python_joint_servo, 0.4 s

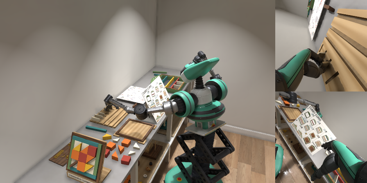R joints 86 55 -18 125 106 -107 18, 365 -178 306, -1 0 -100, 61 79 -1, 96, tips 15 -12 123, 21 106 124, 4 106 125, -13 107 122, -28 104 102. L joints 76 53 -44 46 96 -60 -94, 700 499 34, 46 25 -85, -49 87 -1, 3, tips 15 -37 124, 23 -55 126, 6 -55 125, -10 -40 59, -21 -40 53. Torso joints 158. Base. Camera -936 1348 1089, 73 -53 -43, -59 -81 0
right.servo_j([1.500, 0.954, -0.311, 2.186, 1.848, -1.870, 0.310])
right.gripper.move(0.096)
right.move_thumb(0.015, -0.012, 0.123)
right.move_index(0.021, 0.106, 0.124)
right.move_middle(0.004, 0.106, 0.125)
right.move_ring(-0.013, 0.107, 0.122)
right.move_little(-0.028, 0.104, 0.102)
left.servo_j([1.333, 0.921, -0.769, 0.809, 1.671, -1.046, -1.638])
left.gripper.move(0.003)
left.move_thumb(0.015, -0.037, 0.124)
left.move_index(0.023, -0.055, 0.126)
left.move_middle(0.006, -0.055, 0.125)
left.move_ring(-0.010, -0.040, 0.059)
left.move_little(-0.021, -0.040, 0.053)
torso.move(0.158)
base.move(0.000, 0.000, 0.000)

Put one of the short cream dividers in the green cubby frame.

right.servo_j([1.500, 0.954, -0.311, 2.187, 1.849, -1.870, 0.310])
left.servo_j([1.410, 0.978, -0.800, 0.912, 1.651, -1.107, -1.523])
left.gripper.move(0.000)
left.move_thumb(0.015, -0.043, 0.122)
left.move_index(0.023, -0.052, 0.125)
left.move_middle(0.006, -0.052, 0.124)
left.move_ring(-0.011, -0.042, 0.058)
left.move_little(-0.021, -0.041, 0.053)
base.move(0.000, 0.000, -0.001)
